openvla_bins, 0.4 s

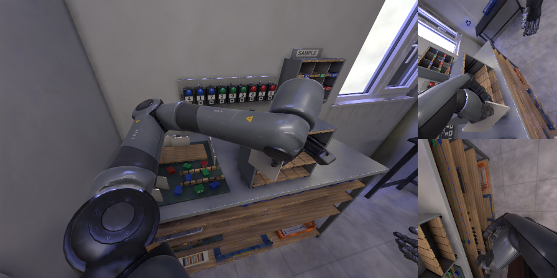R 551 266 381, -81 -25 53, 15 78 61, 40, tips 17 19 124, 26 75 125, 6 75 125, -15 75 121. L 203 70 412, -22 70 68, -86 19 -48, 0, tips 16 -39 124, 24 -54 125, 6 -55 124, -14 -43 57. Base. Head 45 33. Camera 549, 0 -84 -54

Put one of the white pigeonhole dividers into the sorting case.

128 128 128 128 128 128 107 128 128 128 128 128 128 128 128 128 128 128 128 185 187 153 131 167 140 0 128 128 128 128 128 128 128 128 128 128 128 128 128 128 128 128 128
